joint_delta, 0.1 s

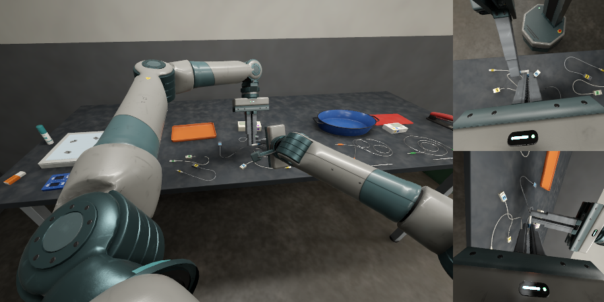R joints 82 -15 -90 78 -140 46 -41, 600 433 963, 43 73 -53, 24 48 85, 7. L joints 105 60 -111 73 123 -95 71, 585 471 959, -24 -36 -90, -86 50 3, 5. Torso joints 651. Camera 113 70 1389, 52 60 -61, 76 -65 0

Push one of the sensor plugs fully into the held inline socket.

R500500500500505496497493 L503505498507496492510495
